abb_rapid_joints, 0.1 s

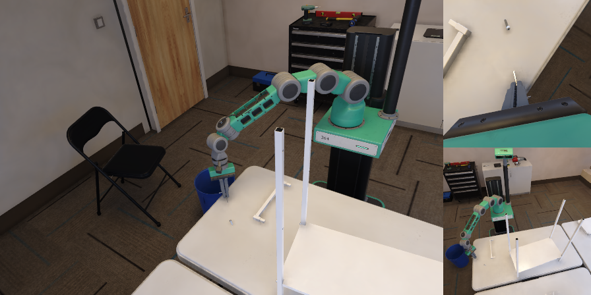R joints 42 63 14 48 -20 52 -72, 578 -355 20, 14 15 -98, 72 -70 0, 3. Torso joints 541. Camera 1398 333 1050, -63 -52 -58, -57 82 -11
MoveAbsJ [41.7,63.2,14.4,47.7,-19.7,52.4,-71.6], vmax, fine, tool0;
g_MoveTo 2.9;
Set_torso [540.7];

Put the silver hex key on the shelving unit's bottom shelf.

MoveAbsJ [41.8,60.6,14.4,49.1,-20.2,53.7,-71.0], vmax, fine, tool0;
g_MoveTo 0.4;
